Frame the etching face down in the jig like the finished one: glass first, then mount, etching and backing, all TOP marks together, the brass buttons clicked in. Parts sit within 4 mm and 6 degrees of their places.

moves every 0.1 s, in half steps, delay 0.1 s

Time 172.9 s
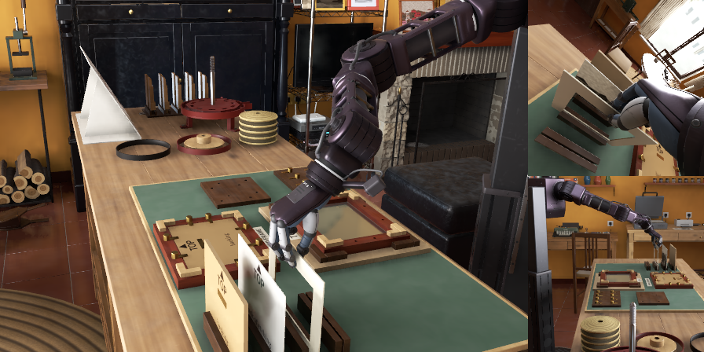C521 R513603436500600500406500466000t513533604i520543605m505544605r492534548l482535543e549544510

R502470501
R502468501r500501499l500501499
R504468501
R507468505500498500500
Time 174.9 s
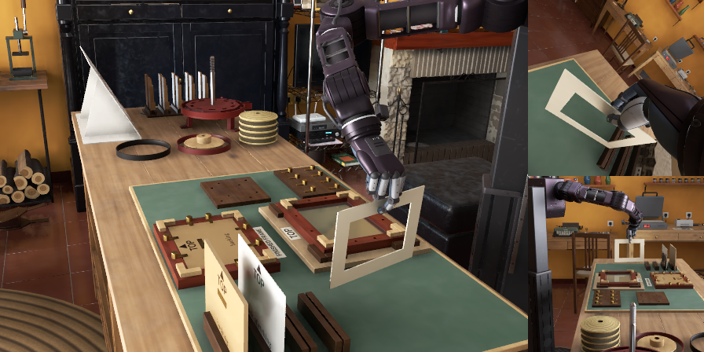C521 R553594464499600500563500422000t513533604i519543605m505544605r491536547l482536542e541528542

R563500538501416498500
R564500540501418498500
R564502540501422498500
R560502539500430500500
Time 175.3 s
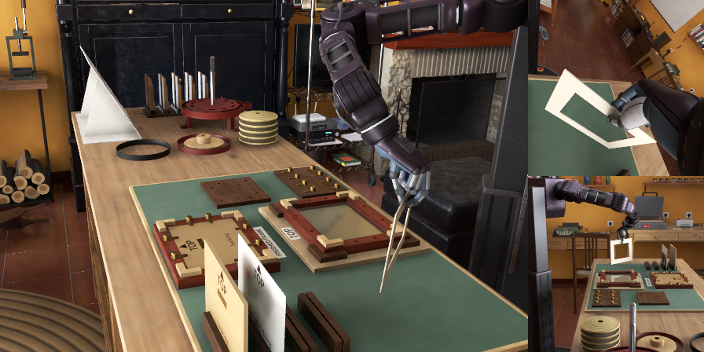C521 R565594472500600500595500468000t513533604i519543605m505544605r491536547l482536542e541531539

R555504535502442501500
R547506530502456501500e500504487
R530504517503474499500
R513500505501490498500
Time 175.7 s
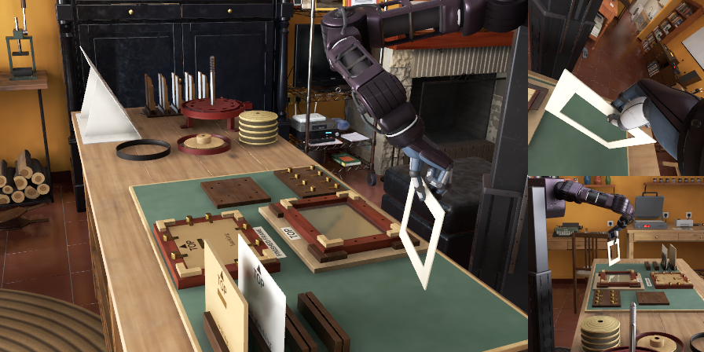C521 R574595477500600500600500500000t513533604i519543605m505544605r491536547l482536542e542532537

hold
hold
R502500501
B498498500
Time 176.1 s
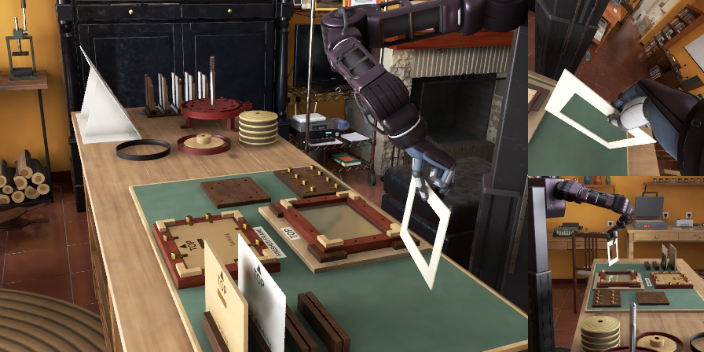C521 R574595477500600500600500500000t513533604i519543605m505544605r491536547l482536542e542532536

B491492500
B481484500
B471476500
B462469499
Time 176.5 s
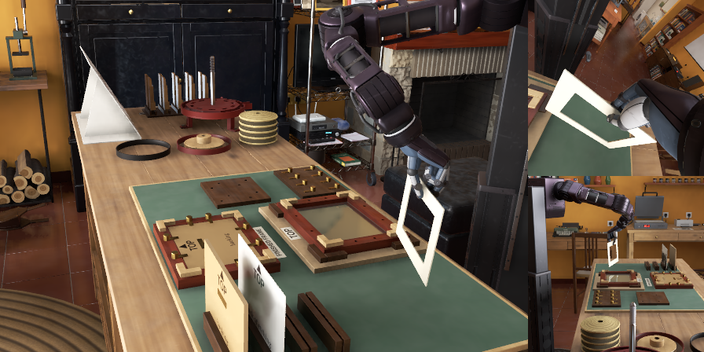C521 R571595485500600501600500500000t513533604i519543605m505544605r491536547l482536542e538532545

B456463499
B452460499
B450459499
B451459499
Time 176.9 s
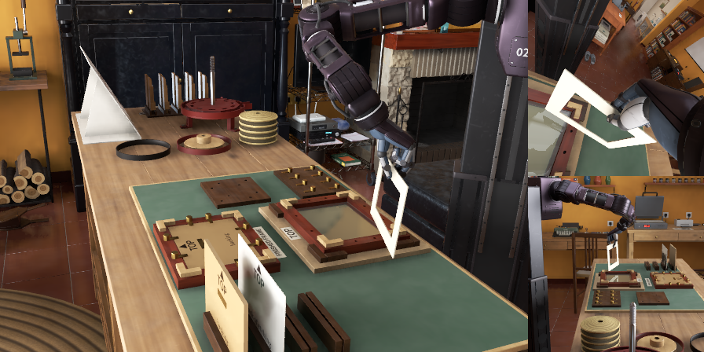C521 R561595511501600500600499500000t513533604i519543605m505544605r491536547l482536542e529532570

B454461500
B459465500
B466472499
B475479499
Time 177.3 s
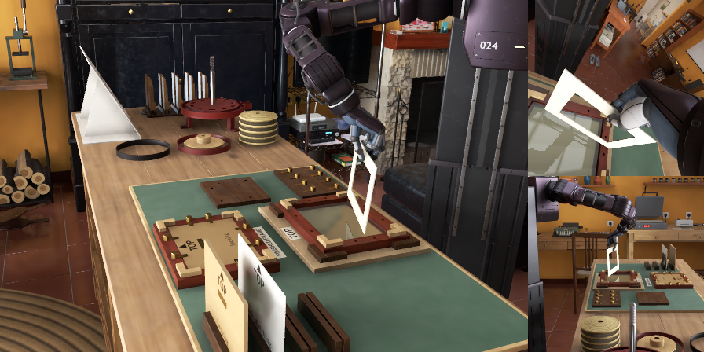C521 R553595534501600500600499500000t513533604i519543605m505544605r491536547l482536542e521532592

B484487500
hold
hold
hold
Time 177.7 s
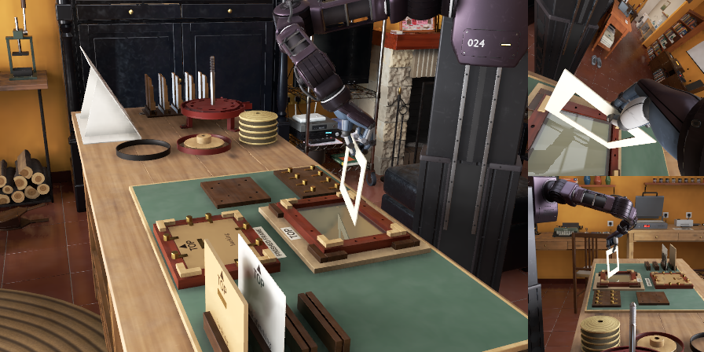C521 R552595538500600500600500500000t513533604i519543605m505544605r491536547l482536542e519533596

hold
hold
Rt501513495i499493497m500494497
hold
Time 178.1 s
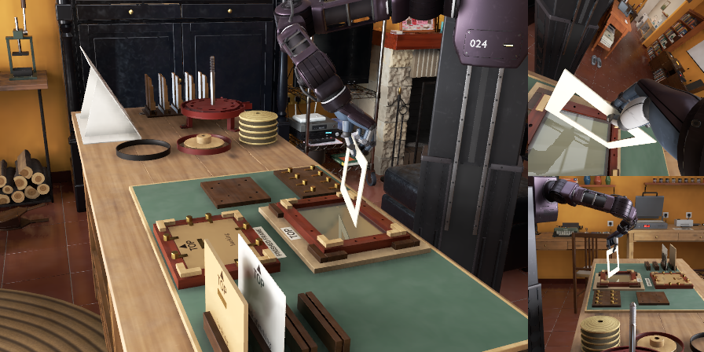C521 R552595538501600500600499500000t512533604i519543605m505544605r491536547l482536542e519532597

hold
hold
R505500498500498500500
R510502497
